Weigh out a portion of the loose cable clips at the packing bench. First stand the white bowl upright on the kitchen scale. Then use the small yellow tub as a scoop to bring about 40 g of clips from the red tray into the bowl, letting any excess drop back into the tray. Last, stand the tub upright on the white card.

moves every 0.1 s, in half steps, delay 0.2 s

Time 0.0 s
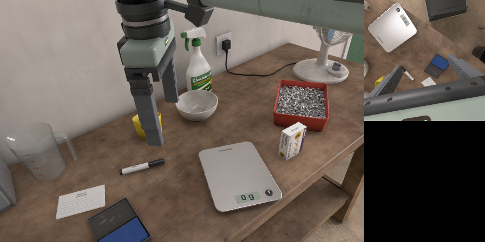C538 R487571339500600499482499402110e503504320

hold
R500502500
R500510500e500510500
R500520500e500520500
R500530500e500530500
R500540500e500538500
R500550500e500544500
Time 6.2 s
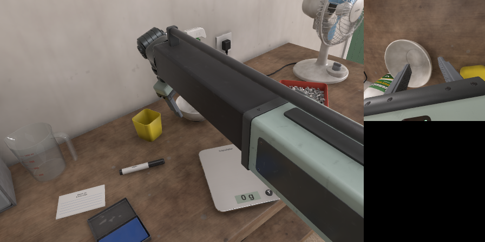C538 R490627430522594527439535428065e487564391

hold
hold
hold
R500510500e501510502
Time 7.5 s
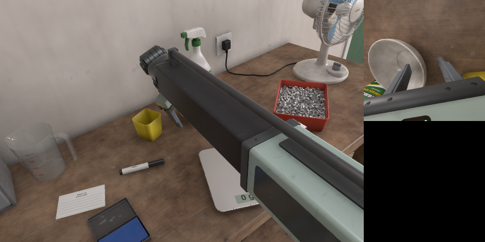C538 R489640431522594527439535428065e487577392

hold
R500498500498500501480
R501500504
R502500508500500500500
hold
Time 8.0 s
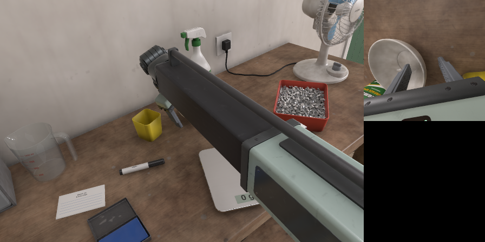C538 R489639431522594526439534428065e487576393

hold
R500500500500500500460
R500500500500500500460
R500500500500500500485
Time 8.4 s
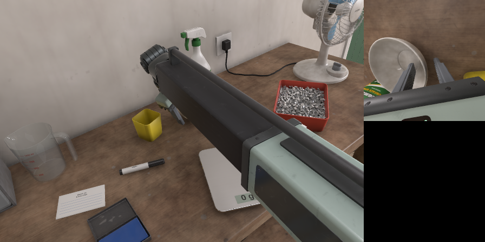C538 R489640432522594526439534428030e487577393

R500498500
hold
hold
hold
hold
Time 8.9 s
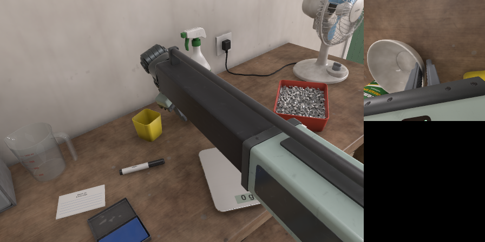C538 R489640432522594526439534428012e487577393

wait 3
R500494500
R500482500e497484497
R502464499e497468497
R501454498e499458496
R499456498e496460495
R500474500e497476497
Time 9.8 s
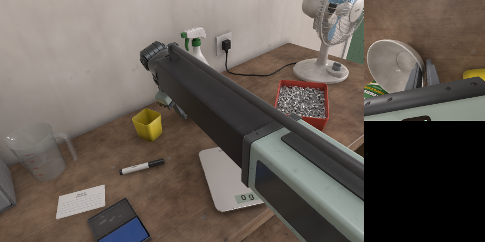C538 R489635432522594526439534428016e487571393

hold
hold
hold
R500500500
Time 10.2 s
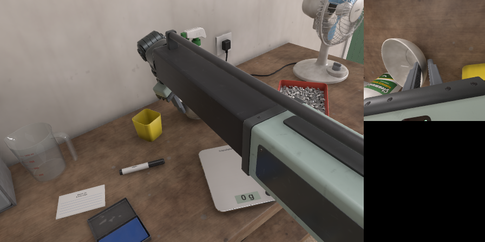C538 R489631432522594526439534428019e487568393

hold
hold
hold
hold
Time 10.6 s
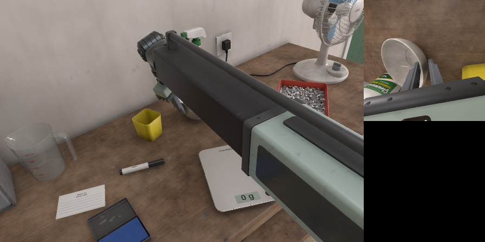C538 R489631432522594526439534428017e487568393

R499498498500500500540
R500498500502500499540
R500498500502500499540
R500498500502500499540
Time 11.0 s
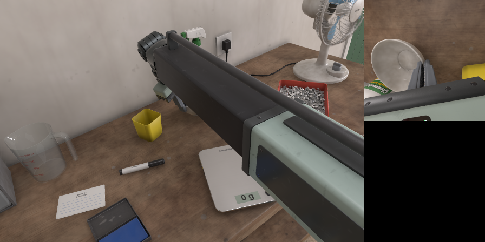C538 R489631432522594526439534428004e487568393

R500498500501500498534
hold
R500500500500500500500
hold
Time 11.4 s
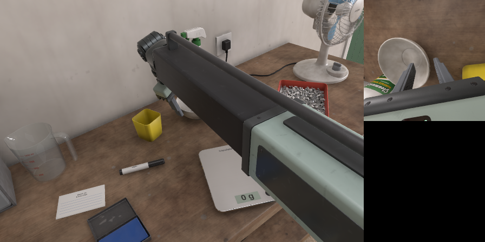C538 R489631432522594526440534428044e487568393

hold
hold
R496500495500500500516
R491500488
R491500488
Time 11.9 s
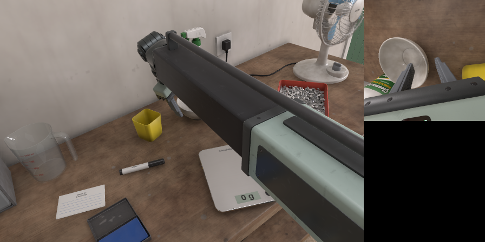C538 R489631432522594526440534428050e487568393

R494500493
hold
hold
hold
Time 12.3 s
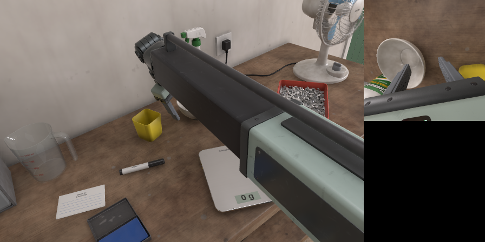C538 R488631430522594526439534428066e485568391

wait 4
R501504502
R501518502e499518502
R500534500e500534500
R500542500e500542500
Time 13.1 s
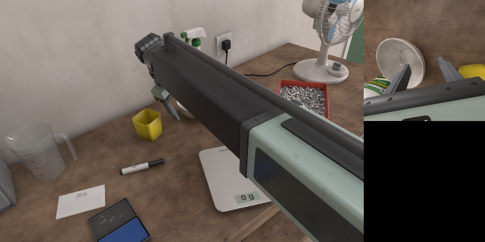C538 R488632431522594526440534428066e485569392

R500540500e498540501
R500526500e498526501
hold
hold
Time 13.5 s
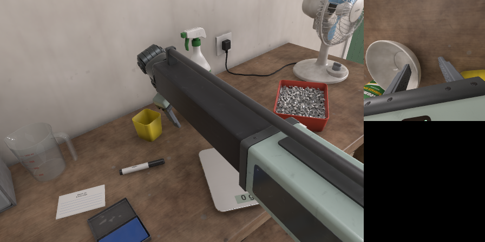C538 R488640431522594526440534428066e485577392

hold
hold
R509500510500500500479
R516500521500500500460
R513500517500500500460
